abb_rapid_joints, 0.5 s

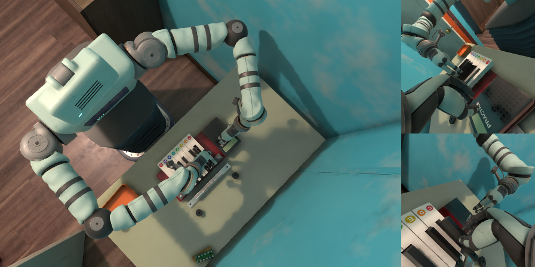R joints 103 32 -85 89 117 -46 -7, 483 117 106, 0 5 -100, 0 100 5, 6, tips 12 30 104, 20 48 105, 5 49 105. L joints 63 78 -50 102 141 -77 -39, 488 245 103, -1 -2 -100, 0 100 -2, 17, tips 13 -25 105, 20 -54 105, 6 -54 106. Torso joints 163. Base. Camera 499 69 1208, -8 10 -99, 71 71 1
T_ROB_R: MoveAbsJ [102.6,31.7,-85.1,88.6,117.2,-46.1,-6.5], vmax, fine, tool0;
T_ROB_R: g_MoveTo 5.6;
T_ROB_R: Set_thumb [12.4,30.3,104.2];
T_ROB_R: Set_index [19.6,48.5,105.2];
T_ROB_R: Set_middle [4.8,48.5,105.0];
T_ROB_L: MoveAbsJ [63.1,78.3,-50.2,102.0,140.9,-77.3,-38.8], vmax, fine, tool0;
T_ROB_L: g_MoveTo 16.7;
T_ROB_L: Set_thumb [12.5,-24.7,104.6];
T_ROB_L: Set_index [19.7,-53.9,105.3];
T_ROB_L: Set_middle [5.9,-54.2,105.7];
Set_torso [162.6];
Set_base [0.0,0.0,0.0];

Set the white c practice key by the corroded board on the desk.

T_ROB_R: MoveAbsJ [95.2,45.8,-79.7,91.8,125.7,-53.7,-19.4], vmax, fine, tool0;
T_ROB_R: g_MoveTo 0.0;
T_ROB_R: Set_thumb [14.5,45.8,98.6];
T_ROB_R: Set_index [18.2,40.4,102.3];
T_ROB_R: Set_middle [4.5,41.6,102.0];
T_ROB_L: MoveAbsJ [64.3,73.6,-52.5,111.7,131.8,-65.7,-31.1], vmax, fine, tool0;
T_ROB_L: g_MoveTo 16.6;
T_ROB_L: Set_thumb [12.7,-24.6,104.6];
T_ROB_L: Set_middle [5.9,-54.3,105.6];
Set_torso [163.4];
Set_base [0.1,0.0,0.0];
